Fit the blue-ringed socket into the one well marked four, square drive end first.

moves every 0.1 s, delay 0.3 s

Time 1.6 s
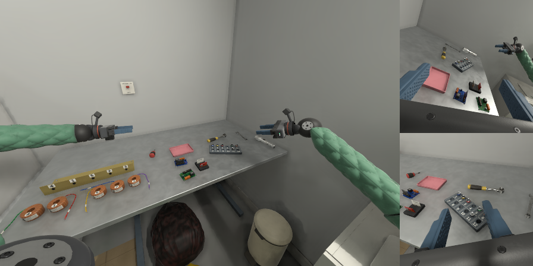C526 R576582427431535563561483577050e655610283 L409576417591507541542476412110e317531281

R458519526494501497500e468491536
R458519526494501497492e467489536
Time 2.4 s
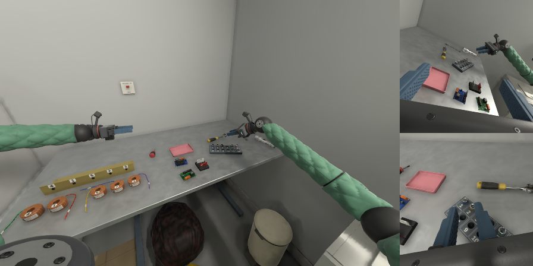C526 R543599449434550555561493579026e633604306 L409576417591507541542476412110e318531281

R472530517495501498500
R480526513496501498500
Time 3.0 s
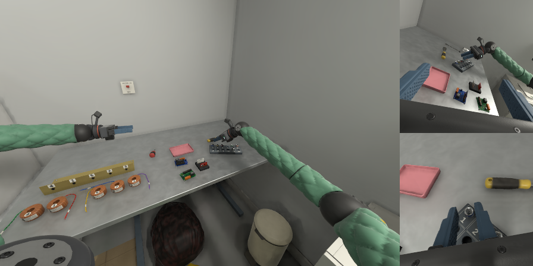C526 R525618462437560549562500579026e611605320 L410576417591507541542476412110e318531280

L501498499
R500498499
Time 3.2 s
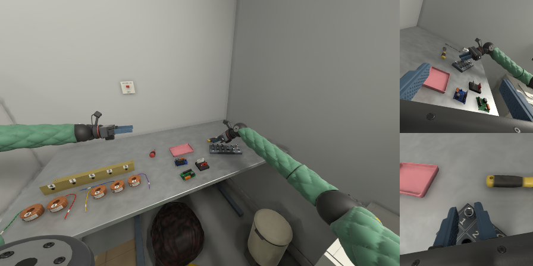C526 R524619462437561549561500579026e610604320 L410576417591507541542476412110e318531280

hold
R498502500
R496507501 L500498498
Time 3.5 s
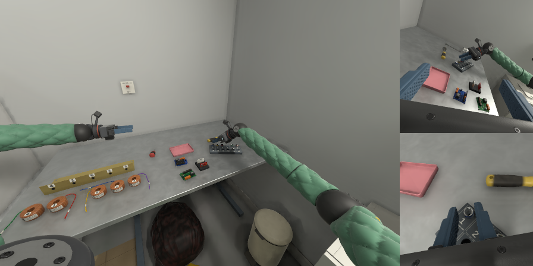C526 R524619462437561549561500579026e610604320 L410575417591507541542476412110e318531280

R494512502
R494512503
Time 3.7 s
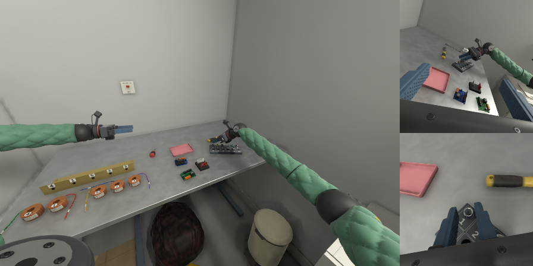C526 R524620462437561549561500579026e610604321 L410575417591507541542476412110e318531280

R494512503500501500500
R495510502
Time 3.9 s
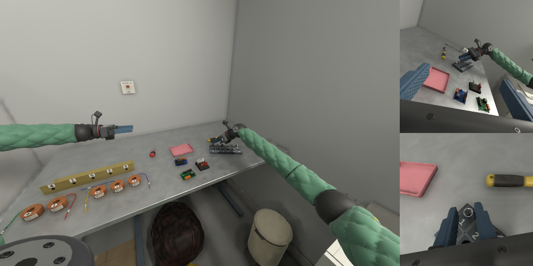C526 R524621463437561549561500579026e609605321 L410575417591507541542476412110e318531280

R497507500
R499504500 L501498498
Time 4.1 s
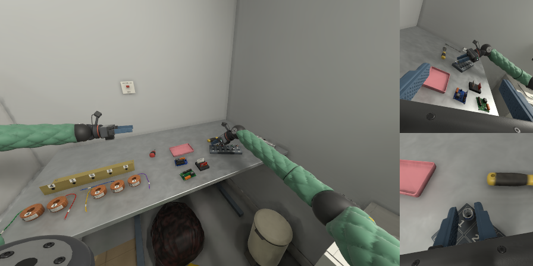C526 R522625464437561549561500579026e606606321 L410575417591507541542476412110e318531280

R500501500
hold
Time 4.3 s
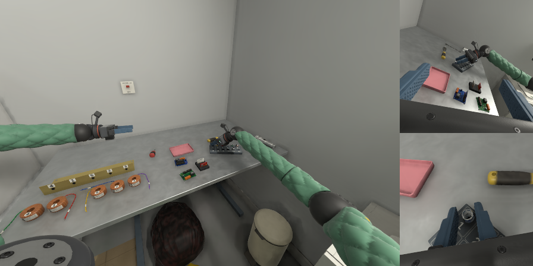C526 R521627465438561549562500579026e605607321 L410575417591507541542476412110e318531280

hold
R500498498500500500474
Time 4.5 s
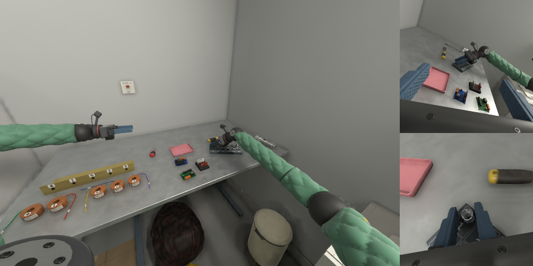C526 R521628465438561549562500579026e605608321 L410575417591507541542476412110e318531280

hold
hold
hold
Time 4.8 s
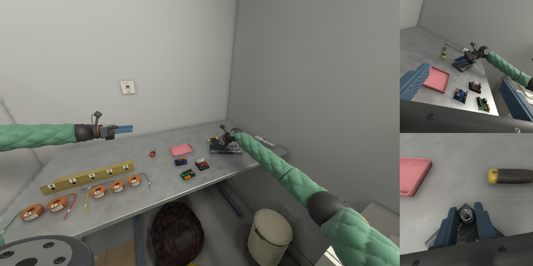C526 R521628465438561549562500579026e605608322 L410575417591507541542476412110e318531280

hold
hold
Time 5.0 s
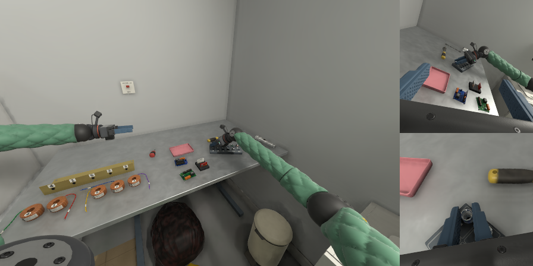C526 R521628465438561549562500579017e605608322 L410575417591507541542476412110e318531280

hold
hold
R501497498
R501496497
R501496497
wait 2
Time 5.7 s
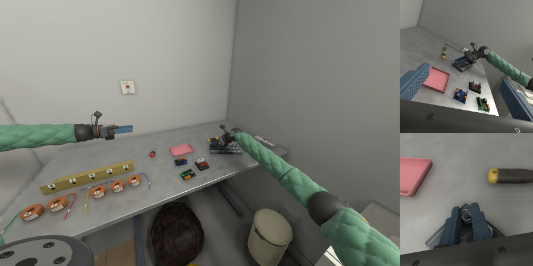C526 R521628465438561549562500579017e605608321 L410575417591507541542476412110e318531280

hold
R501494498
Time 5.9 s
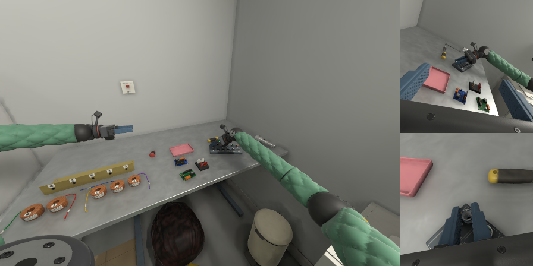C526 R521628464438561549562500579017e605608321 L410575417591507541542476412110e318531280

R501489498
R501483498
R501480498e495488506
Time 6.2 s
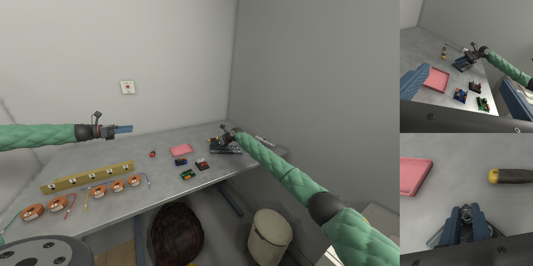C526 R521628464438561549562500579017e605608321 L410575417591507541542476412110e318531280

R505479498
R511481498
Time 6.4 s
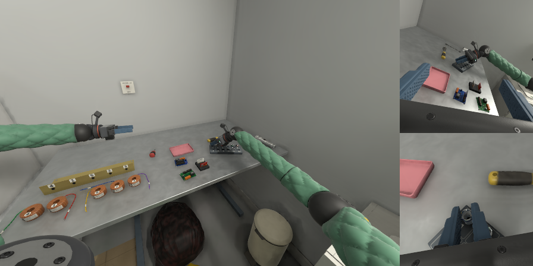C526 R521626464438561549562500579017e605607321 L410575417591507541542476412110e318531280

R520487498
R528492498
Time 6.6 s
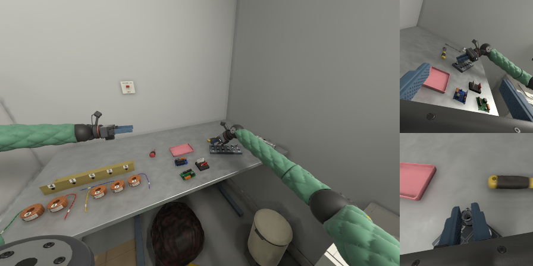C526 R521622464438561549562500578017e606605322 L410576417591507541542476412110e318531280

R535496498
R538498498
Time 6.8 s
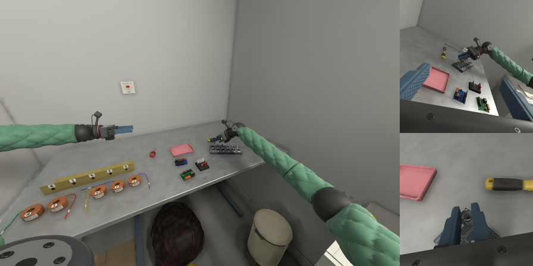C526 R525619464438561549562500578017e609603322 L410576417591507541542476412110e318531280

R537499498e508499496
R532501497e507499497
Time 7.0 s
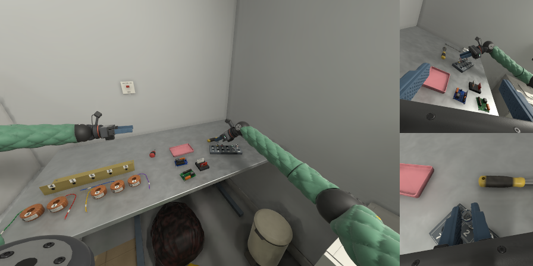C526 R532618464438561549562500579017e612603320 L410576417591507541542476412110e318531280

R524502498
R515505498
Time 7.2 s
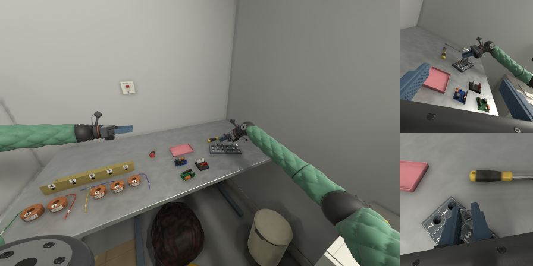C526 R539618464438561549562500579017e615603318 L410576417591507541542476412110e318531280

R508507499
R503509499
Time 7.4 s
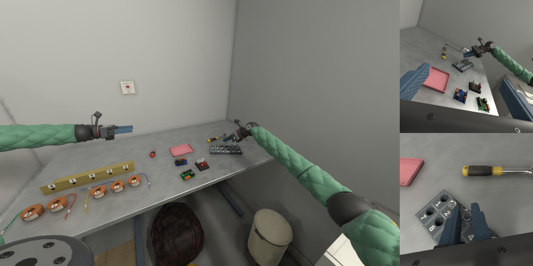C526 R544619464438561549562500579017e617603317 L410576417591507541542476412110e318531280

R500506499
R500503498
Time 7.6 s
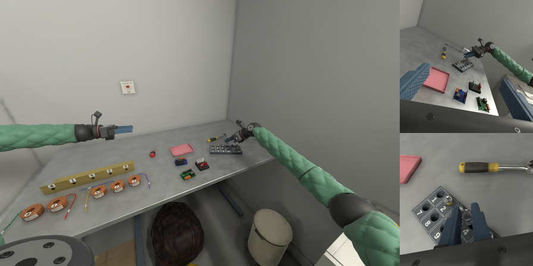C526 R547621464438561549562500579017e618604316 L410576417591507541542476412110e318531280

R501501498
hold
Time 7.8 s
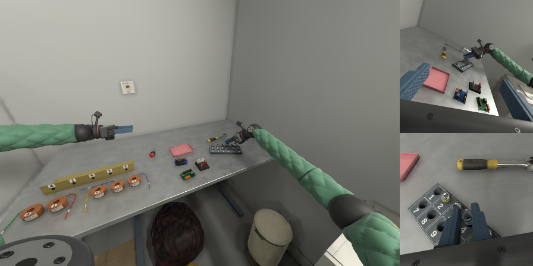C526 R547623464438561549562500579017e617605316 L410576417591507541542476412110e318531280

hold
hold
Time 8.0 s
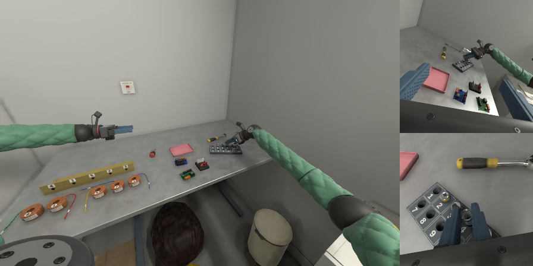C526 R547623464438561549562500579017e617606316 L410576417591507541542476412110e318531280

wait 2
R500499498
R500500498
R500502498501499500500
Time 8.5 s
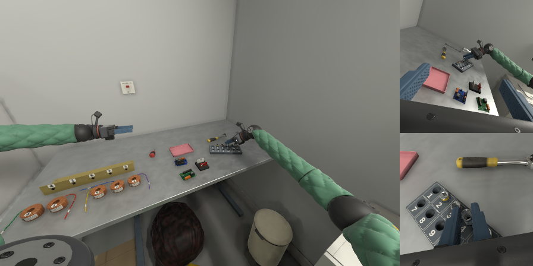C526 R547623464438561549562500579017e617606316 L410576417591507541542476412110e318531280

R501504499
R501505499500500500500
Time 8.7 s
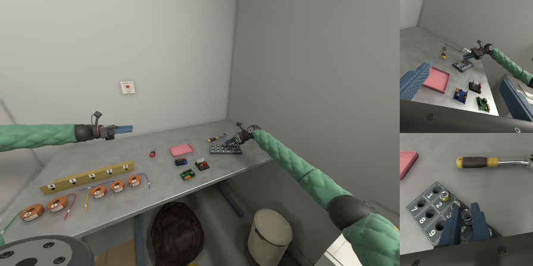C526 R547624464438561549562500579017e617606316 L410576417591507541542476412110e318531280

R500504499
R500504498
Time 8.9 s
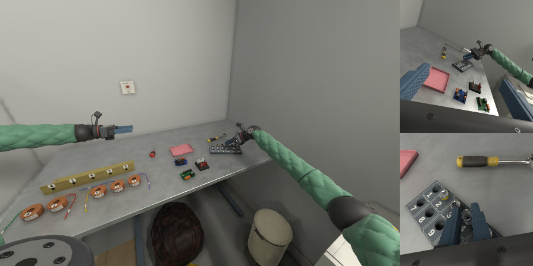C526 R547625464437561549561500579017e617606316 L410576417591507541542476412110e318531280

R500503498
R501503498
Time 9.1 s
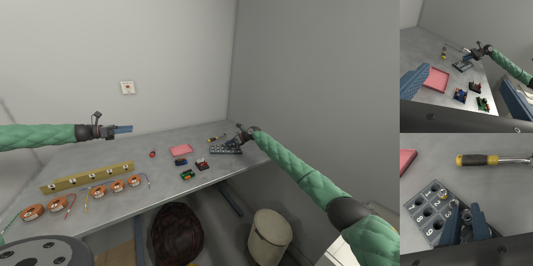C526 R547626464437561549562500579017e617607316 L410576417591507541542476412110e318531280

hold
hold
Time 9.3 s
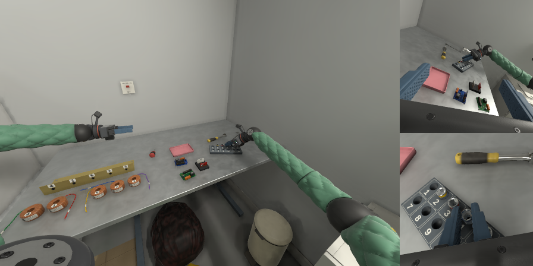C526 R547628464438561549562500579017e617608316 L410576417591507541542476412110e318531280

hold
R500498498500500500510
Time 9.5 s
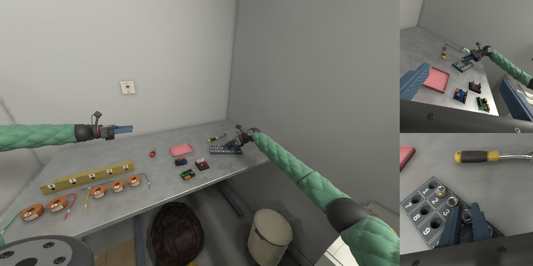C526 R547628464438561549562500579017e616608316 L410576417591507541542476412110e318531280

hold
hold
hold
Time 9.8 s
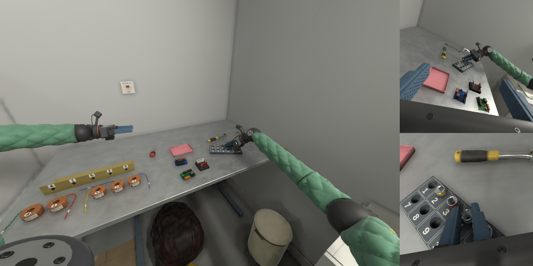C526 R547628464438561549562500579017e616608315 L410576417591507541542476412110e318531280

R501497498
R503492497
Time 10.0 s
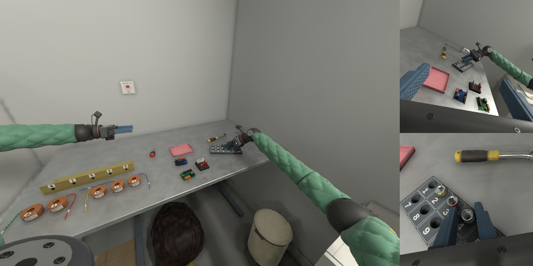C526 R547628464438561549562500579027e616609316 L410576417591507541542476412110e318531280

R505486495
R508479493
R511474491500500500540e507488500
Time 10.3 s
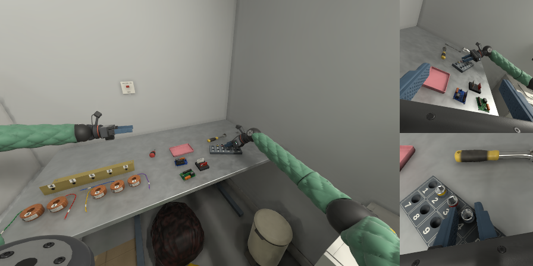C526 R547628464438561549561500579027e617608315 L410576417591507541542476412110e318531280

R516468486500500500540e513486498
R521465483500500500540e517487494
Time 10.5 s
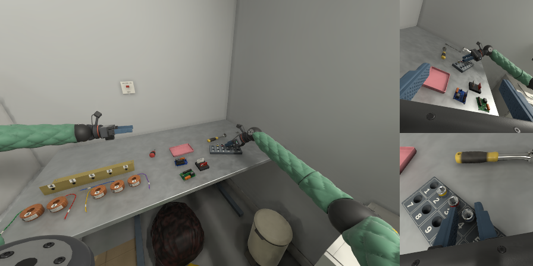C526 R548625463438561549561500579027e619607315 L410576417591507541542476412110e318531280

R522465482500500500540e517488493
R519468484500500500540
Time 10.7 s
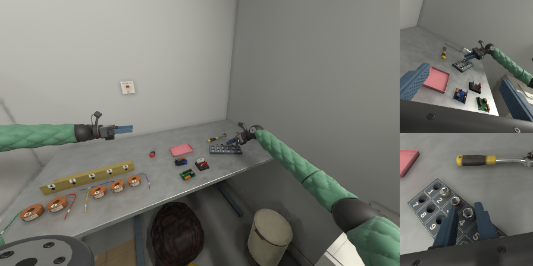C526 R550620461438561549562500579041e623604313 L410576417591507541542476412110e318531280

R514476487
R510484491
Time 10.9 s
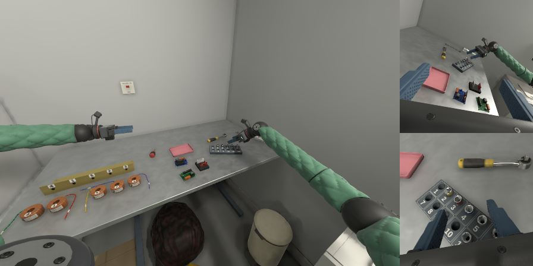C526 R555613457438561549562500579081e628602311 L410576417591507541542476412110e318531280

R504491495
R502496498 L500498499
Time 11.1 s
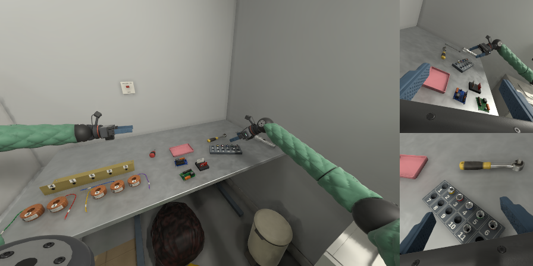C526 R558607455438561549562500578110e631600309 L409576417591507541542476412110e318531281

hold
hold
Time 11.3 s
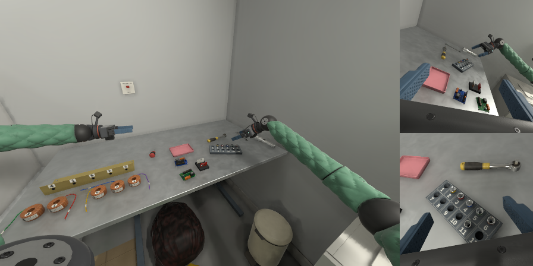C526 R560604453438561549562500579110e632599309 L410576417591507541542476412110e318531281

hold
hold
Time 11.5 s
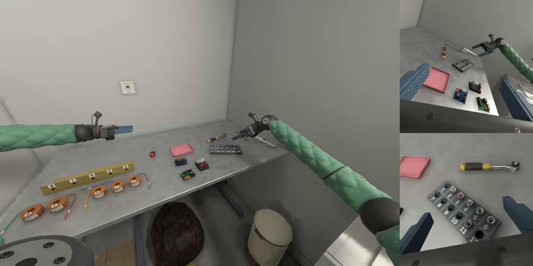C526 R560604453438561549562500579110e632599309 L409576417591507541542476412110e318531281

R500498498
hold
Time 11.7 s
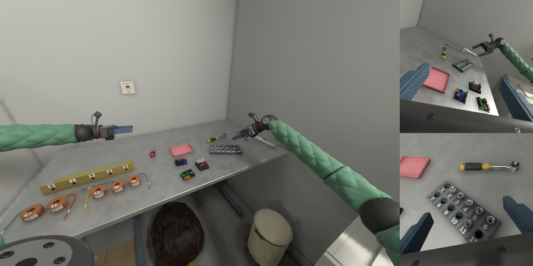C526 R560604453438561549562500579110e632599309 L409576417591507541542476412110e318531281

hold
hold
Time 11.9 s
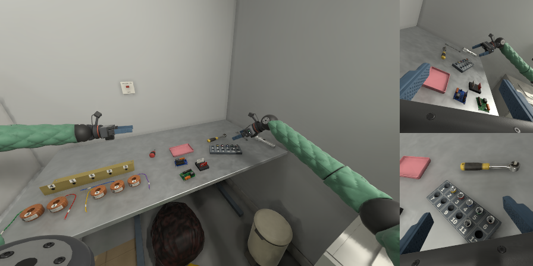C526 R560604453438561549562500579110e632599309 L409576417591507541542476412110e318531281

hold
hold
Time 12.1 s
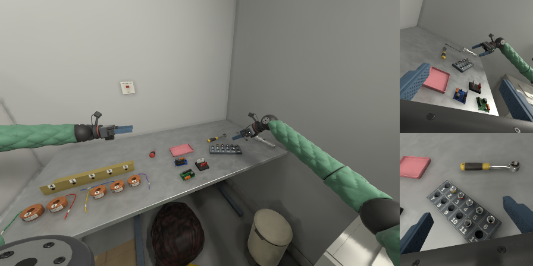C526 R560604453438561549562500579110e632599309 L409576417591507541542476412110e318531281

hold
hold
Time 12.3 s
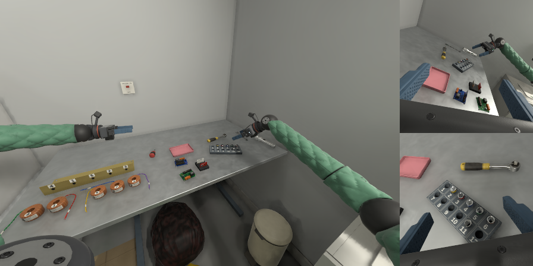C526 R560604453438561549562500579110e632599309 L409576417591507541542476412110e318531281

done
